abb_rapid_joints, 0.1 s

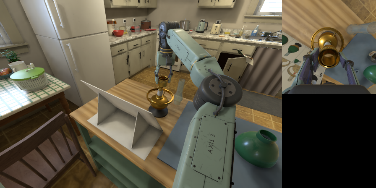R joints 7 110 -83 52 -78 108 -162, 817 220 1040, 0 0 -100, 50 -87 0, 57. Torso joints 619. Base. Head 29 35. Camera 233 43 1365, 72 39 -58, 48 -88 0
MoveAbsJ [7.4,110.3,-82.5,51.8,-77.9,108.3,-162.1], vmax, fine, tool0;
g_MoveTo 57.0;
Set_torso [619.0];
Set_base [0.0,0.0,0.0];
Set_head [28.6,35.5];

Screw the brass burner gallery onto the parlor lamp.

MoveAbsJ [6.5,110.3,-82.5,51.2,-78.0,108.0,-162.6], vmax, fine, tool0;
g_MoveTo 45.6;
Set_base [-0.1,-0.1,0.0];
